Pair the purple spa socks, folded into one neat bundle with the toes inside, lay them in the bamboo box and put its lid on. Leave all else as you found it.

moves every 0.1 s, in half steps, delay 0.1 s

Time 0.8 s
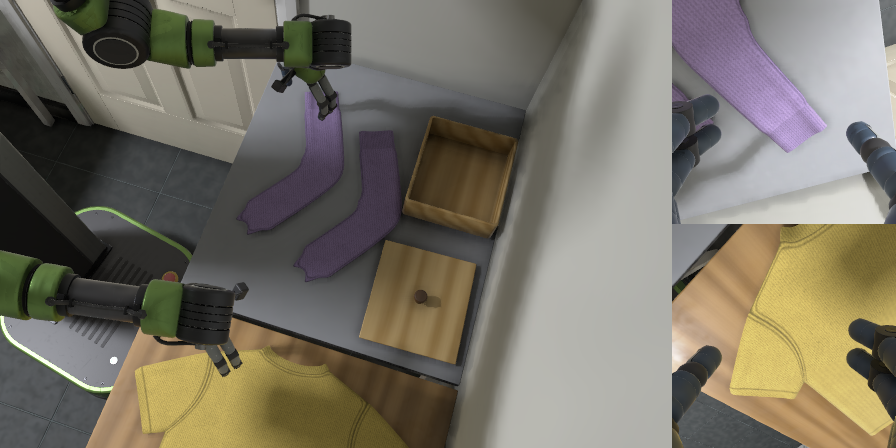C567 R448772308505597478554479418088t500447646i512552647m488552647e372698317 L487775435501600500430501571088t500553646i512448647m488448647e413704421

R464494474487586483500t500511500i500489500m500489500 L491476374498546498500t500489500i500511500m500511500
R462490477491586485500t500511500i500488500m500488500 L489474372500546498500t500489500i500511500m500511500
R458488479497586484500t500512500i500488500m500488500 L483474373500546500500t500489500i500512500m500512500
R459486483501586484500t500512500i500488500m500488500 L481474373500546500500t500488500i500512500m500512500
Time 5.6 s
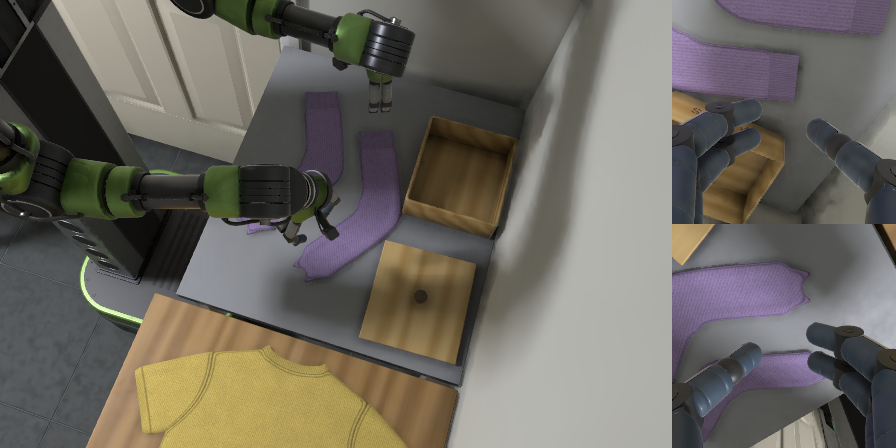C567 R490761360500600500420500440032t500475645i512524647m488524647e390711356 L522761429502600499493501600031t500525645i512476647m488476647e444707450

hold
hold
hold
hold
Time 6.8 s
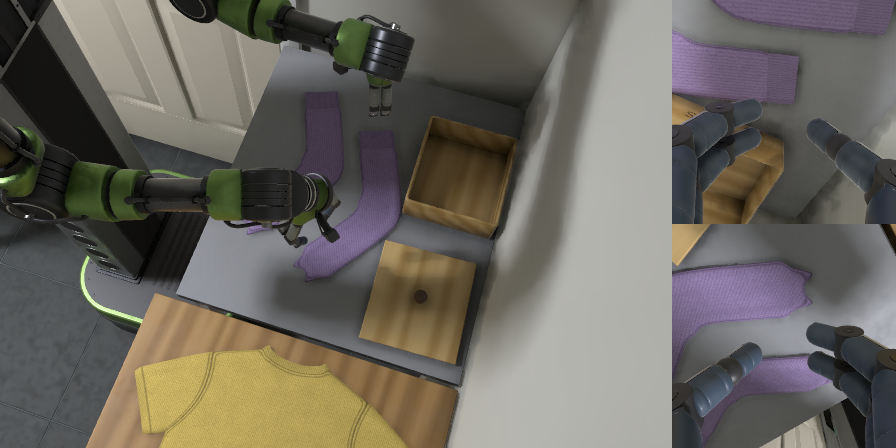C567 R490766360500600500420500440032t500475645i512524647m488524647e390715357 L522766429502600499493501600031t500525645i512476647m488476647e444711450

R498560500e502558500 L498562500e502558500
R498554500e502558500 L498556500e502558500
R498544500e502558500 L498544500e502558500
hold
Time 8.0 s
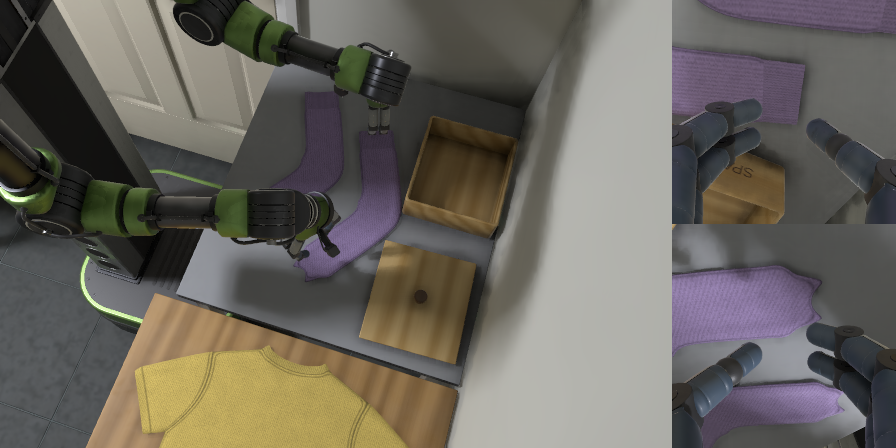C567 R490783360500600500420500440032t500475645i512524647m488524647e390730357 L522783429502600499494501600031t500525645i512476647m488476647e445725449

R505580490500502500500 L509580487
R502566494 L505564492
R498554496 L500552498
R496546498 L498544500
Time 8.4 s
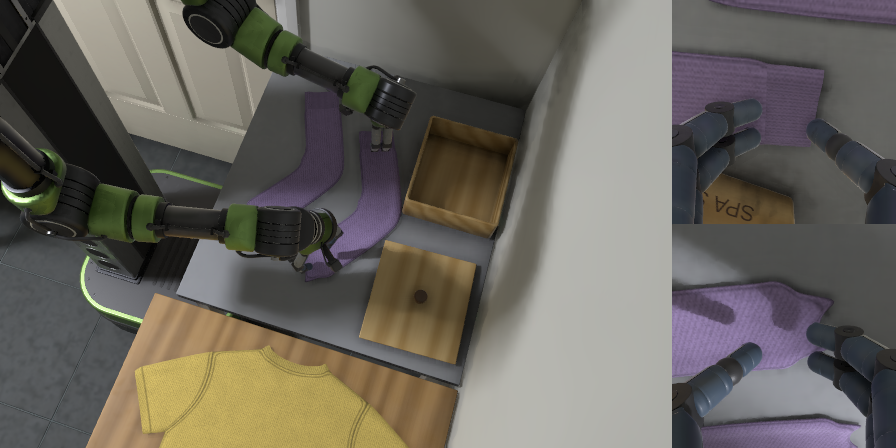C567 R492795358499600500420500441032t500475645i512524647m488524647e392729356 L524795427500600500494500600031t500525645i512476647m488476647e449723447

R496532500 L496532502
hold
hold
hold
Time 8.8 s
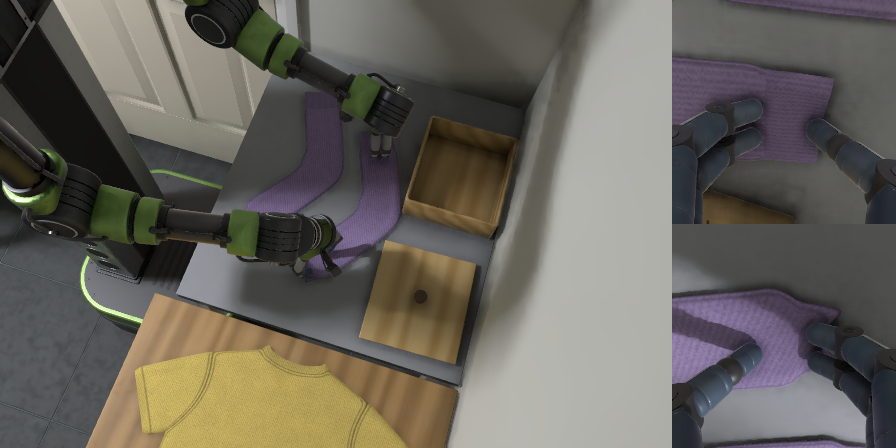C567 R491801358500600500419500441031t500476645i512524647m488524647e393729356 L524801426500600500494500600031t500525645i512477647m488477647e451722446

Rt500499500 Li500499500m500499500
Rt500499501
Ri500499500m500499500 Li500501500m500501500
R500506502t500504500i500495500m500495500 L498506498t500496500i500504500m500504500
R502504504t500504500 L498504496
R504504504t500504500 L498504494i500504500m500504500
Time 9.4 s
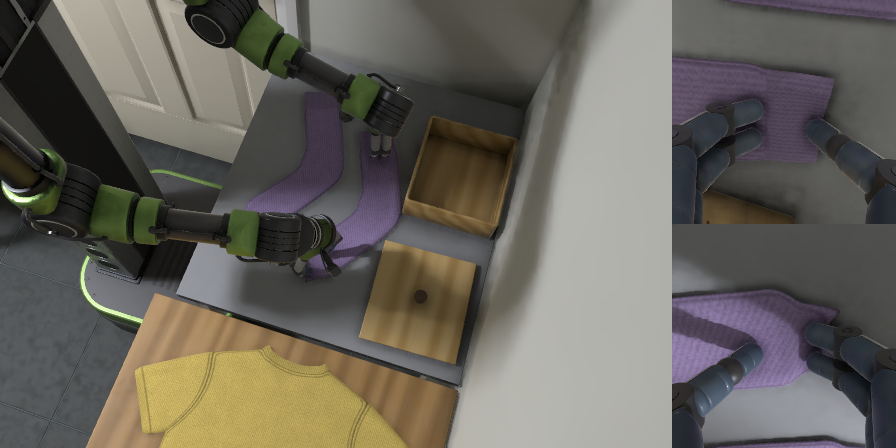C567 R492801358500600500419500441028t500477645i512522646m488522646e393729356 L524801426500600500494500600029t500524645i512478646m488478646e451722446

R504504506t500504500i500495500m500496500 L498502494t500496500i500504500m500504500
R502504506t500504500m500496500 L497502492i500504501m500504501
R504504506t500504500i500496500m500496500 L497502492t500497501i500504501m500504501
R504504506i500496500m500496500 L499504492t500497500i500504500m500504500
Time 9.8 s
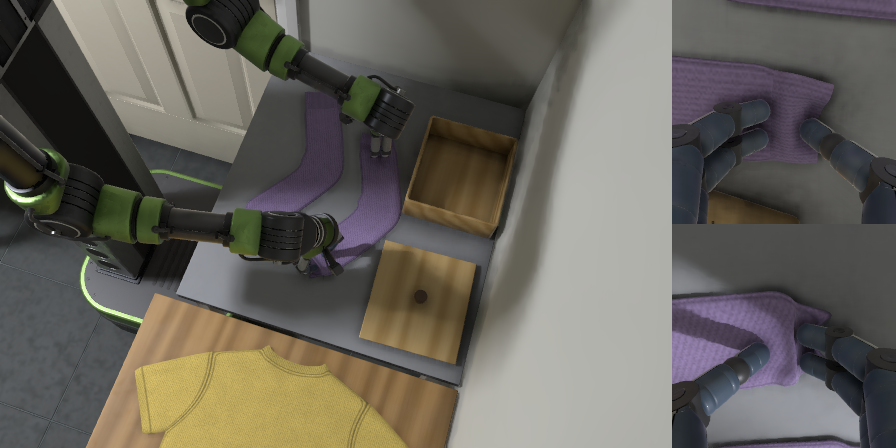C567 R493801358500600500419500441020t500481645i512518646m488518646e394729356 L524801425500600500494500600021t500520645i512482646m488482646e451722445

R504504506t500503500i500496500m500496500 L497504492t500496500i500505500m500505500
R504504506t500503501i500496501m500496501 L497504492t500496500i500505500m500505500
R504504506t500503501i500496501m500496501 L497504492t500496500m500505500
R504504506t500503501i500496500m500496500 L497504492t500496500i500505500m500505500
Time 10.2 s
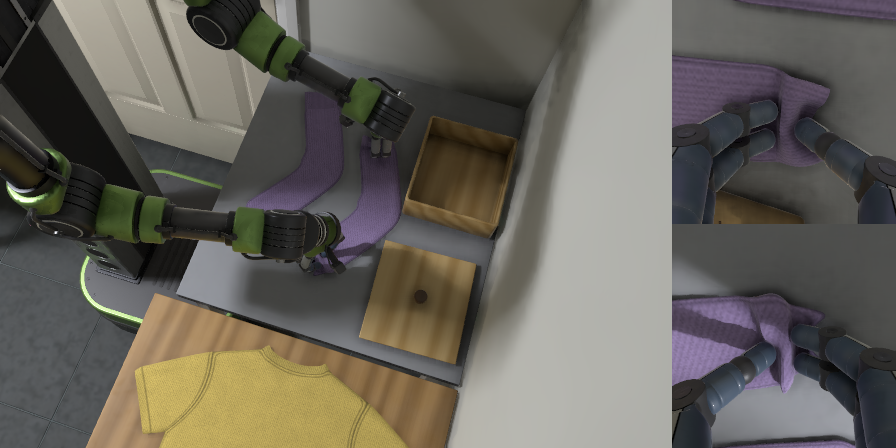C567 R494801359500600500419500441010t500486645i512513647m488513646e395729356 L524801424500600500494500600011t500516645i512488646m488488647e452722445

R504504506t500504501i500495500m500495500 L497504492t500496500i500505500m500505500
R502488506t500504500i500495500m500495500 L498486494m500505500
R500462504t500504500i500495500m500495500 L498462496t500496500i500504500m500505500
R496436506t500505500i500495500m500495500 L496436500t500496500i500505500m500505500
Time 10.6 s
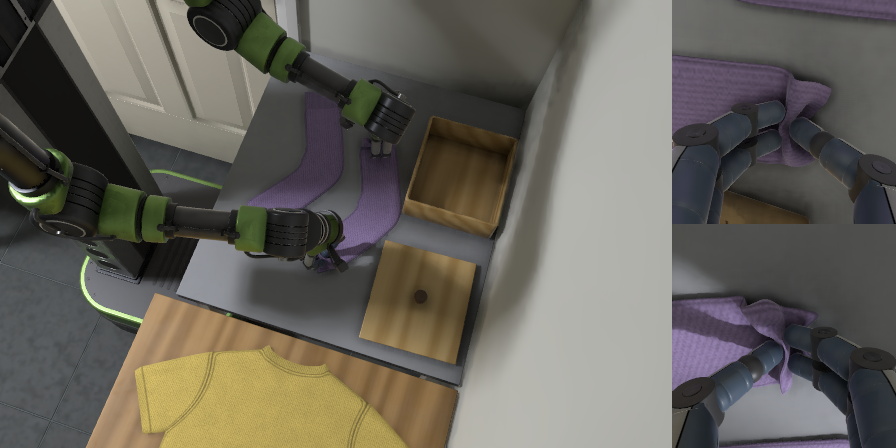C567 R495801360500600500419500441001t500491645i512508647m488509647e396729356 L524800423500600500494500600003t500512645i512492647m488493647e452722444

R493416509t500505500i500494500m500494500 L492416507t500496500i500505500m500505500
R480410527t500506500i500494500m500494500 L480410527t500496500i500505500m500505500
R464412551t500502499i500496499m500495499 L466412557500502500500t500495500i500505500
R449420572t500514494i500489495m500488495 L451422578t500494499
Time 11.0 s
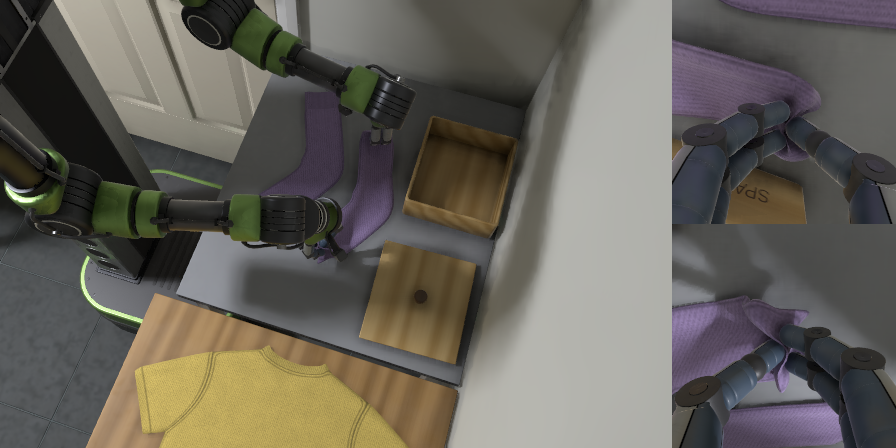C567 R494790361500600500419500441000t500491647i512506648m488507648e393729356 L524790423500600500494500600000t500510646i512495647m488496648e449723446

R436434585t500524487i500481490m500480490 L438434591500504498500t500492497i500507497m500508497
R423460580500498500500t500530482i500477487m500476487 L426460585t500482490i500516492m500516492
R415492568 L415492572500502500500t500473484i500523487m500523487
R412524552m500476487 L412524556502500502500t500472483i500523487m500524487
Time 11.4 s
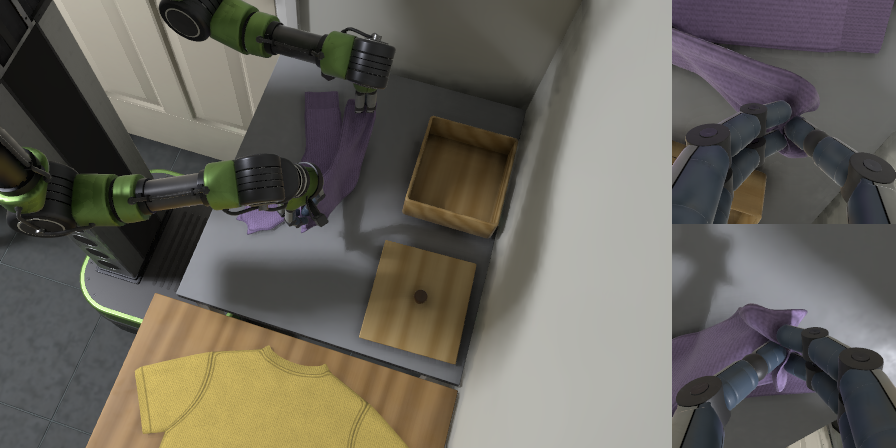C567 R486779373500600500419500441000t500493647i512504647m488506648e385730357 L516779436501600499496501600000t500509646i512496648m488496648e437727454

R417546542 L417546542m500523487
R428558533 L428558533502498502500
R438564526 L438564528
R449564522 L452564524
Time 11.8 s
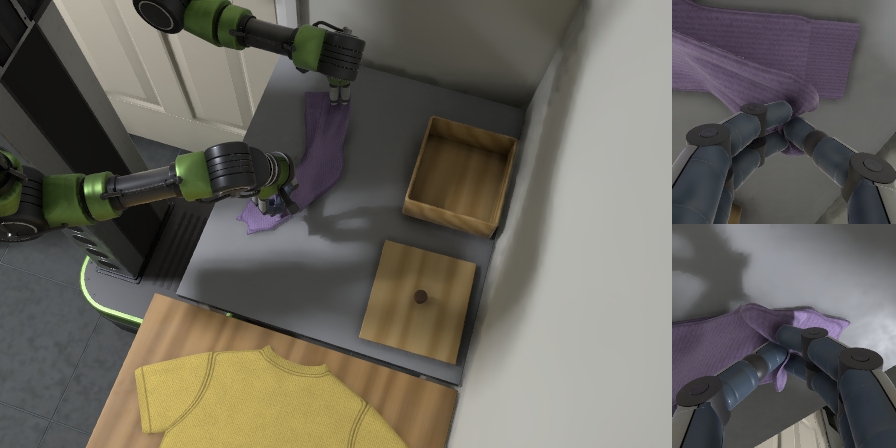C567 R473784381500600500420500440000t500493646i512503647m488506648e374729355 L503784444500600500496500600000t500509646i512497647m488497647e424729460

R461562517 L461562519
R471560512 L471560514
R477558510 L475558510
R480546507 L480546507
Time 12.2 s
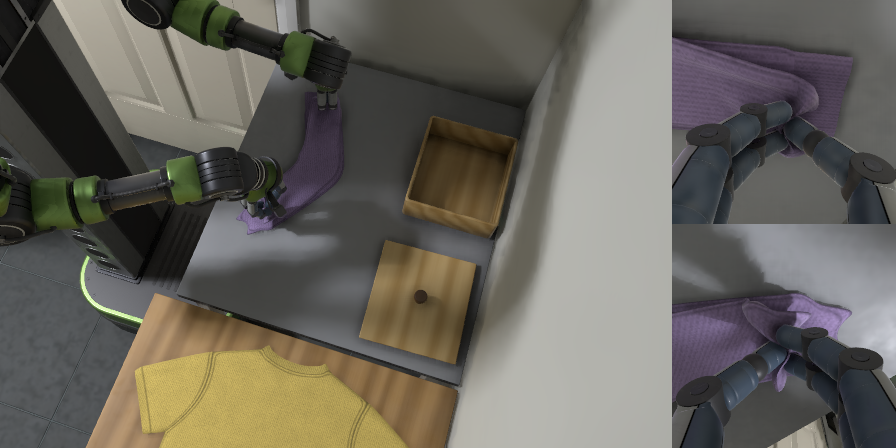C567 R466795384500600500420500440000t500493646i512503647m488506648e369728353 L496796447500600500495500600000t500509646i512497647m488497647e418730462

R486530505
L494512502
hold
hold
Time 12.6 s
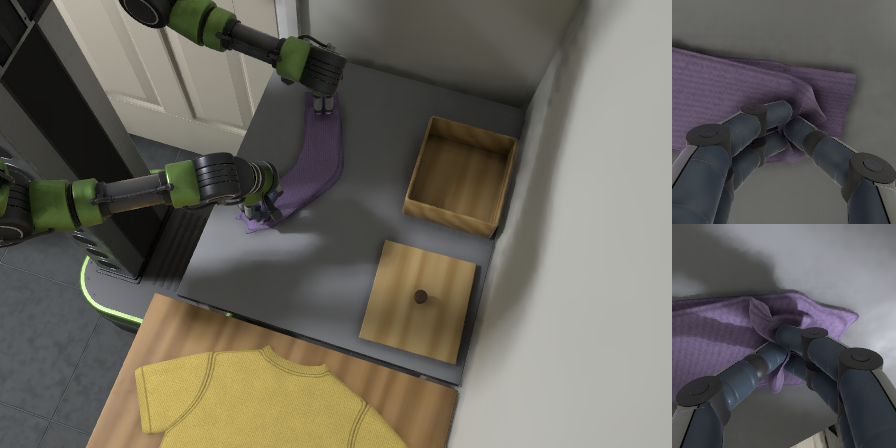C567 R464800385500600500420500440000t500493646i512503647m488506648e368728352 L495800448500600500495500600000t500509646i512497647m488497647e417730463

R498500500
hold
Rt500523485i500483490m500481489 Lt500478487i500517490m500517490
R496500498t500505494i500500496m500498495 L496500506t500496495i500499496m500498496
R494500496t500485499i500517500m500516499 L497500508t500516499i500479499m500479499
R492500495t500483500i500523500m500519499 L497500510t500523501i500481500
R490500495t500476501i500525501m500523500 L499500510t500525502i500474501m500474501
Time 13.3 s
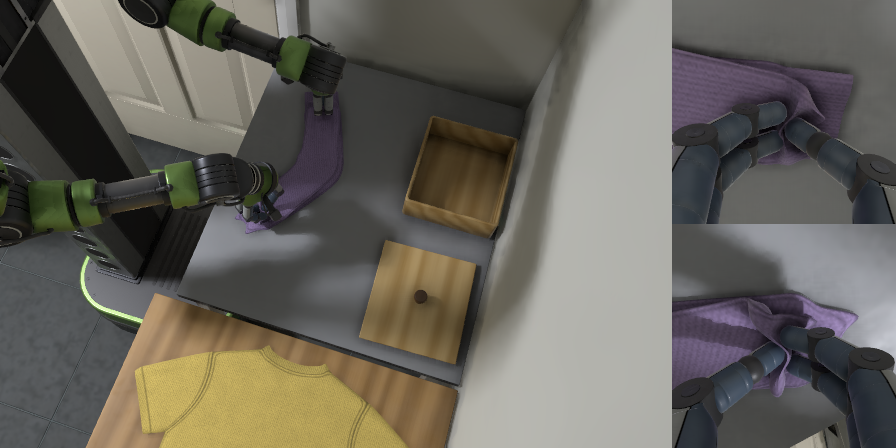C567 R464800384500600500420500440005t500488644i512510646m488511646e368728352 L494800449500600500495500600008t500514644i512489646m488489645e417730463

R490498495t500486500i500514500m500513500 L499500510t500513501i500485501m500485501
R492498495t500491500i500505500m500506500 L499500510t500504500i500489500
R492498495t500496500 L497498510i500493500m500496500
R492498495t500500501m500499501 L497496510
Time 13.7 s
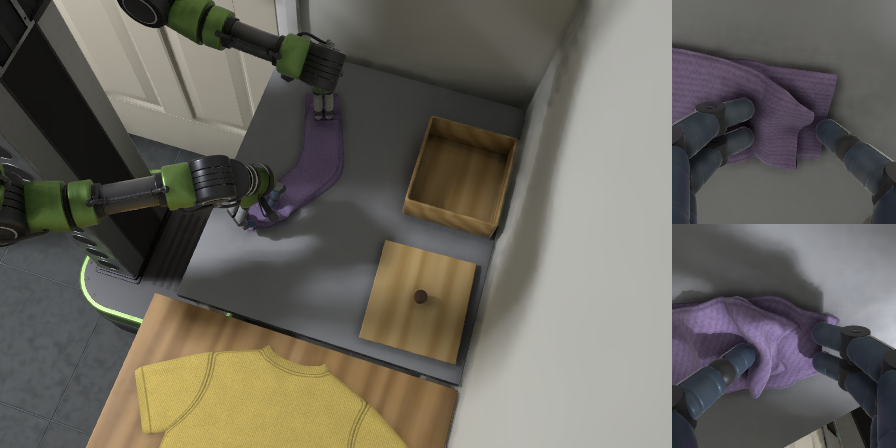C567 R462800384500600500420500440040t500470645i512528646m488528646e366728352 L494800450500600500495500600044t500532646i512471647m488471647e416730463

R489496493t500502500 L497494510
R492474495t500503500 L499474508i500499500
R494442496t500502500 L498446504i500503500m500501500
R510414493 L497432482500508500500
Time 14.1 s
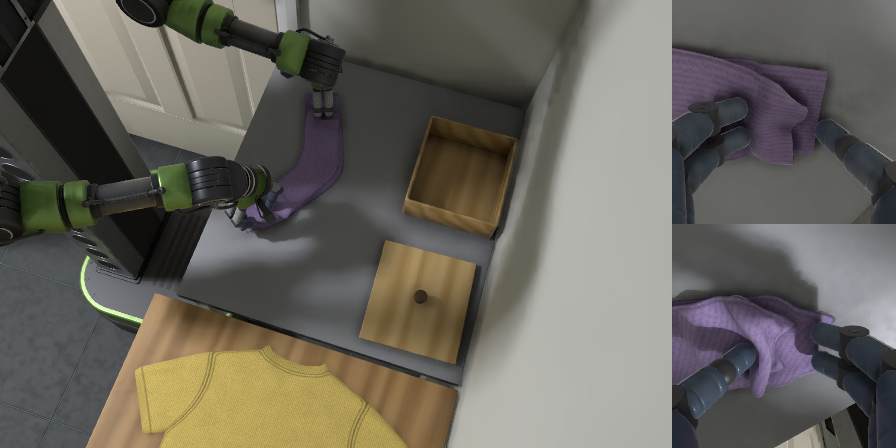C567 R461799383500600500420500440039t500471645i512527646m488527647e365727352 L494798452500600500495500600047t500531646i512466646m488469646e415730463

R529398484500502498500 L494434450500518500500
R558404468500504496500 L492454412500532500500i500502500
R587418452500504494500 L490474384500540500500
R608434440498506494500 L489490368500546500500
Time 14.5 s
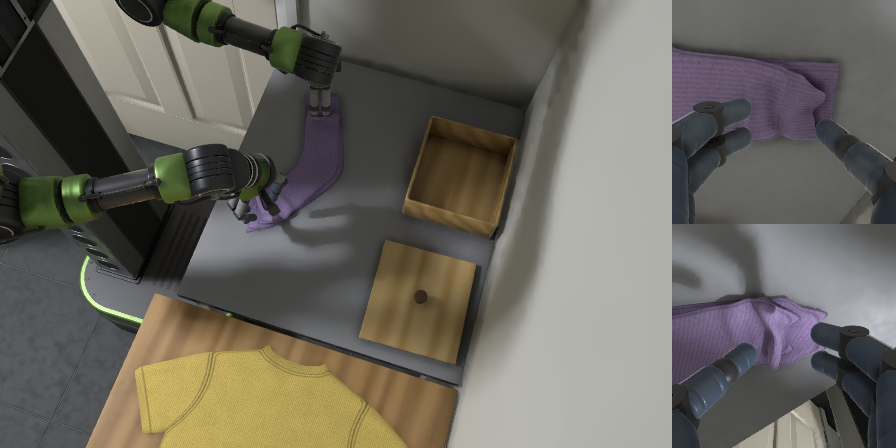C567 R466784380501600500419501441038t500472645i512527646m488527647e366728353 L493789444500600501505499600045t500531646i512469647m488470646e415730464

R620444435498506494500 L488498360498550502500
R622448433498506494500 L486502359498552502500
R622448433497506492500 L486502357498552502500
R622446433497504492500 L485506369498548500500
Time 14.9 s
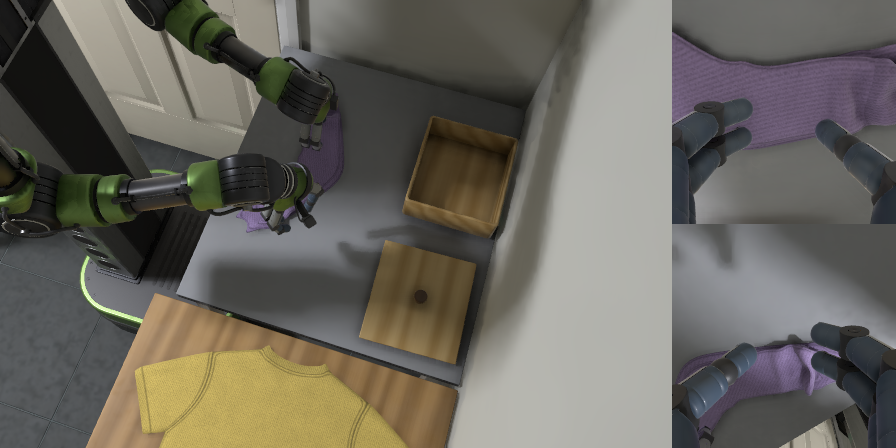C567 R485775370504600499417503444038t500472645i512527646m488527647e380730357 L492789422500600501531499595045t500531646i512470647m488470646e420730461

R622446433497504490500 L486514387498540500500
R622446433497504492500 L490528418498530500500
R622448433497506492500 L493544452
R622448435497506492500 L496556478
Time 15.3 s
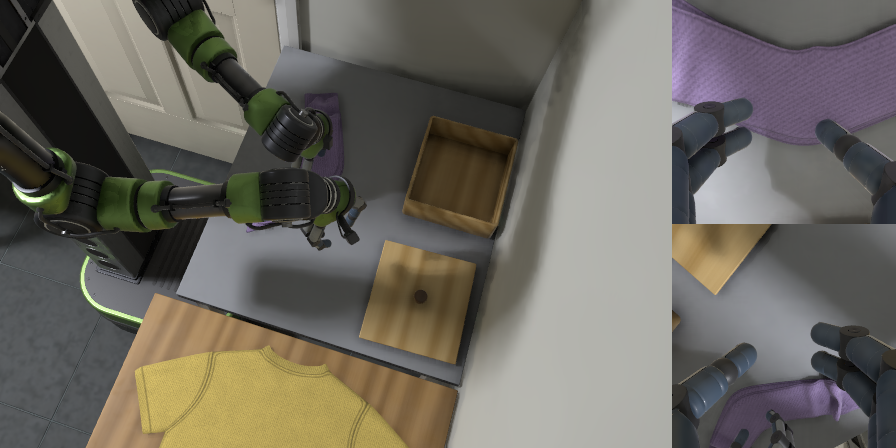C567 R502768360508600498417506445038t500472645i512527646m488527647e397729356 L490791407500600501549499587045t500531646i512470647m488470646e424729455

R624448435497506492500 L498562494
R624446435497506490500 L498550498
R622446433497506490500 L498530500
R618448435497506490500
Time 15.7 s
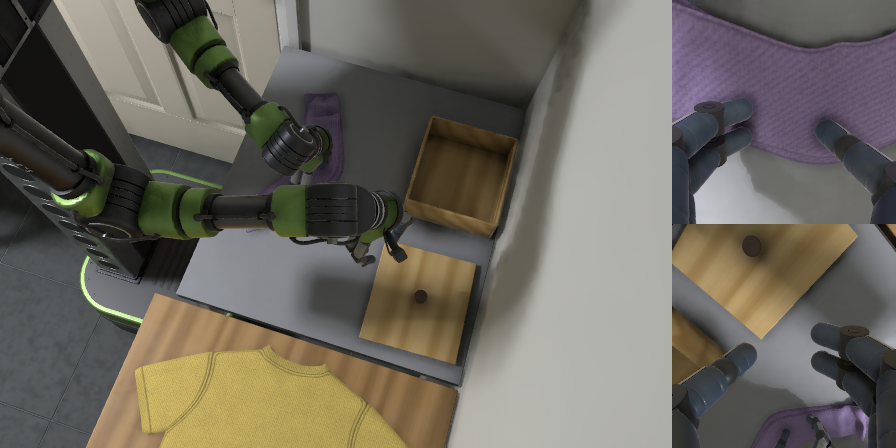C567 R523760348512599497415509448038t500472645i512527646m488527647e416725353 L490800404500600501552500585044t500531646i512470647m488470646e426729453

R614450438497506492500
R589460452498504494500 L498504502
R556472468
R525486486
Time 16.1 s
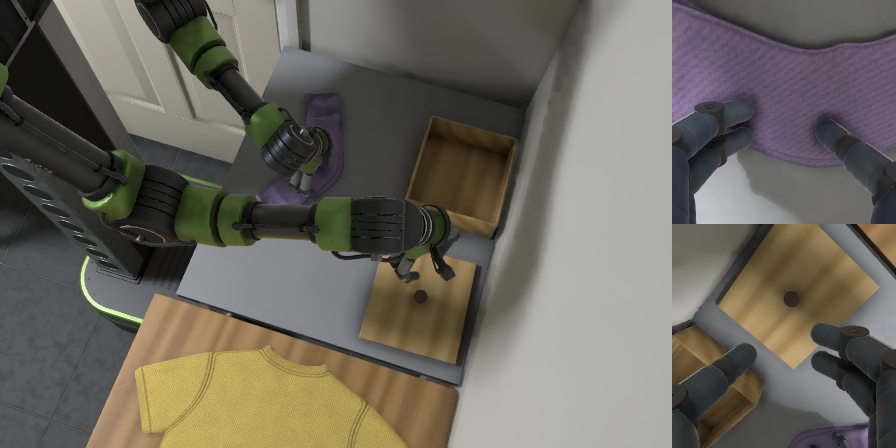C567 R540753339515599495414511450038t500472645i512527646m488527647e432717349 L490801404500600500552500585044t500532646i512470646m488470646e426729453

Lt500499500
Li500499501
Lm500500501
hold
hold
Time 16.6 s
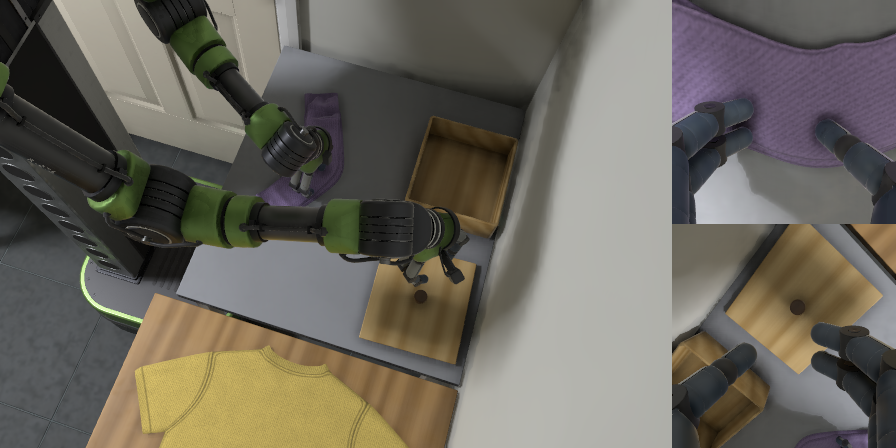C567 R542751338516599495414512451038t500472645i512527646m488527647e435715348 L490801404500600500552500585044t500531645i512470647m488470647e426729453

hold
hold
R500498502
Lm500499500
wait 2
Lt500498500i500501500m500501500
Lt500495500i500505500m500505500
hold
Lt500495500i500505500m500505500
Lt500495500i500505500m500505500
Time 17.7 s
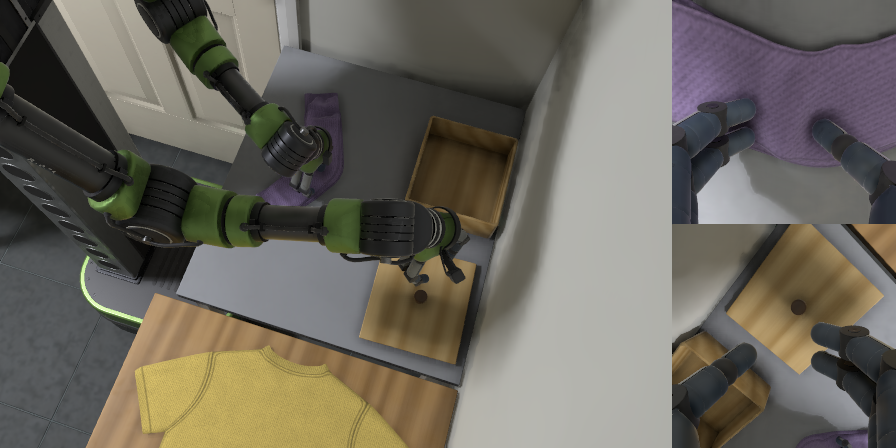C567 R543751338516599495414512451038t500472645i512527646m488527647e435715348 L490801403500600500552500585038t500528645i512473647m488473647e426729453

Lt500495500i500505500m500505500
Lt500495500i500505500m500505500
Lt500495500i500505500m500505500
Lt500495500i500505500m500505500
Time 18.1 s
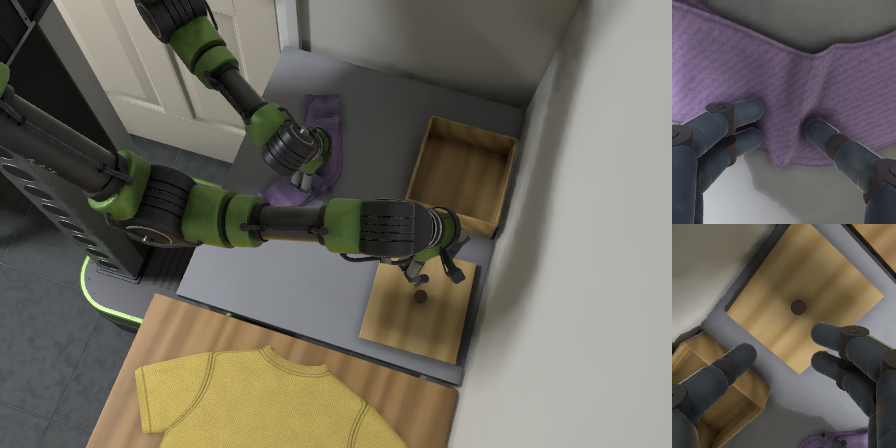C567 R543751338516599495414512451038t500472645i512527646m488527647e435715348 L490801403500600500552500585029t500523645i512477646m488478646e426729453

Lt500495500i500505500m500505500
Lt500495500i500505500m500505500
Lt500495500i500505500m500505500
Lt500495500i500505500m500505500
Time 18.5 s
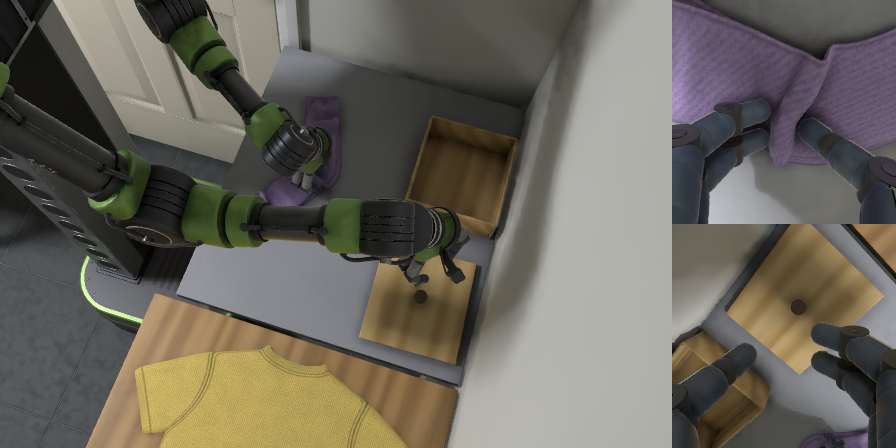C567 R543751338516599495414512451038t500472645i512527646m488527647e435715348 L490801403500600500552500585019t500518645i512482646m488483646e426729453

Lt500495500i500504500m500505500
Lt500495500i500504500m500505500
Lt500495500i500504500m500505500
Lt500495500i500504500m500505500
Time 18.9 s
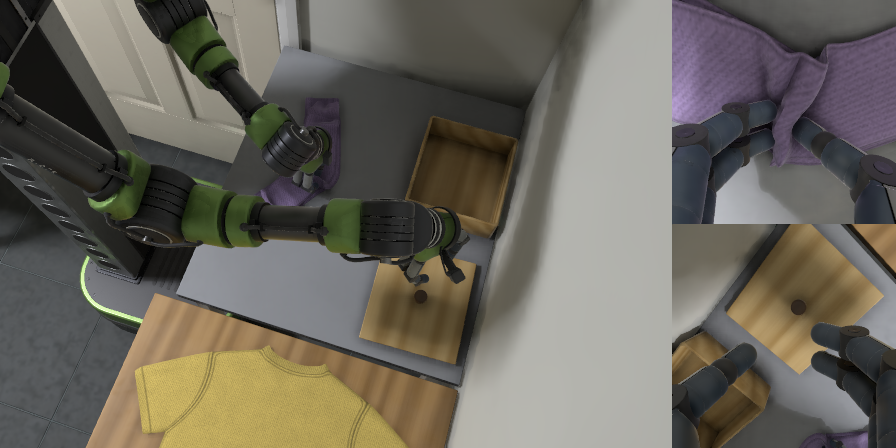C567 R543751338516599495414512451038t500472645i512527646m488527647e435715348 L490801403500600500552500585009t500513645i512487646m488488647e426729453

Lt500495500i500505500m500505500
Lt500499500i500505500m500506500
Li500506500m500506500
Lt500500499i500506499m500507499
Li500507499m500503499
Li500507499
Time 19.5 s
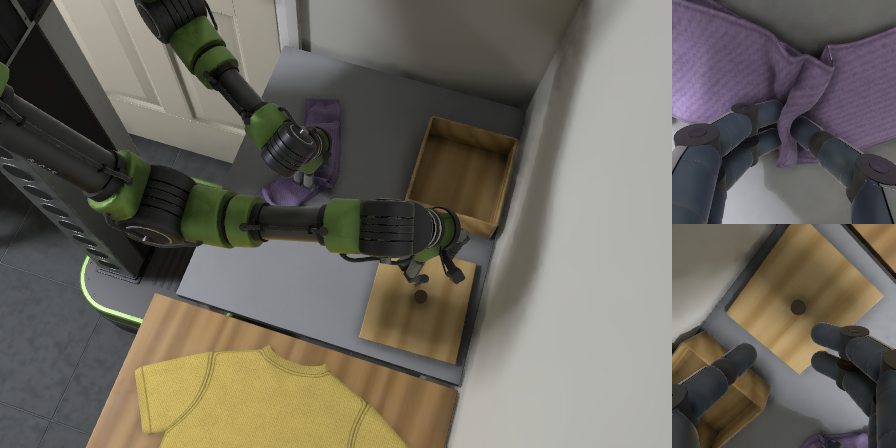C567 R542751338516599495414512451038t500472645i512527646m488527647e435715348 L490800403500600500552500585004t500513646i512492647m488493648e426729453

hold
Lt500493497i500505497m500507497
Lt500483493i500512494m500514494
Lt500475486i500519489m500521489
L499486512t500473485i500521489m500522488
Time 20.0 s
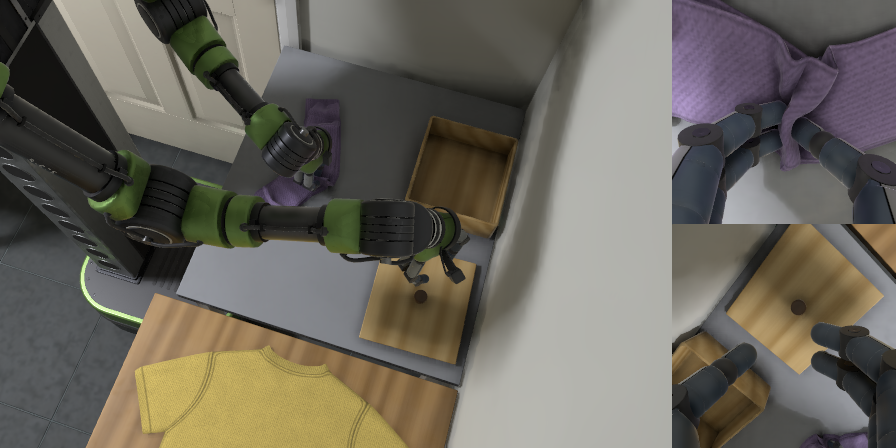C567 R543751338516599495414512451038t500472645i512527646m488527647e435715348 L490801403500600500552500585001t500512645i512494647m488494647e426729453

L502456524i500520489m500521489
L505424538t500475486
L507400548
L510388561
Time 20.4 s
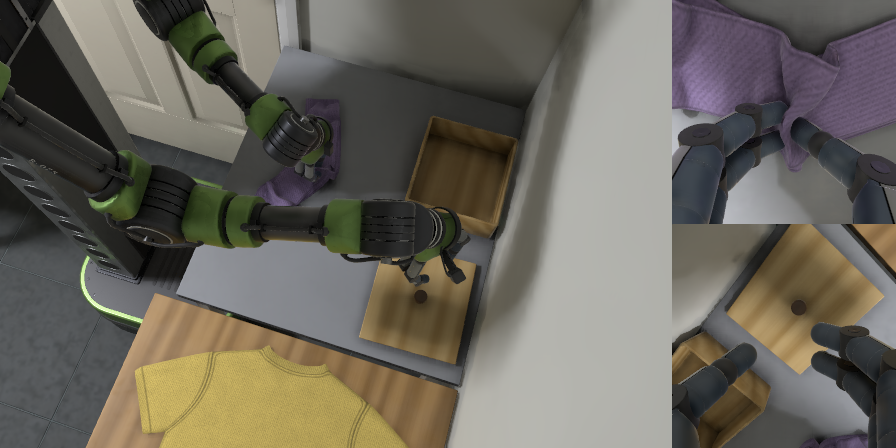C567 R543752338516599495414512451038t500472645i512527646m488527647e435715348 L491794407500600500552500585000t500512645i512494646m488495646e424729455

L515382575
L520382589
R498500500 L523382597
L526390606
